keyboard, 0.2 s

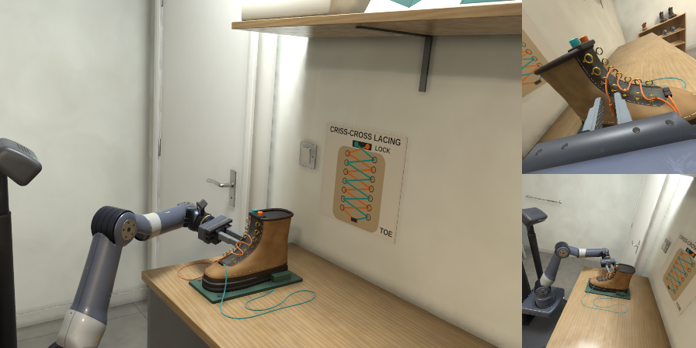R -35 523 1436, 81 15 -57, -58 12 -80, 22. Base. Camera 642, 1 21 98, 100 -6 0

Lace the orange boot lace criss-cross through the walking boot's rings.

> d1 r3 s1 e1 l1
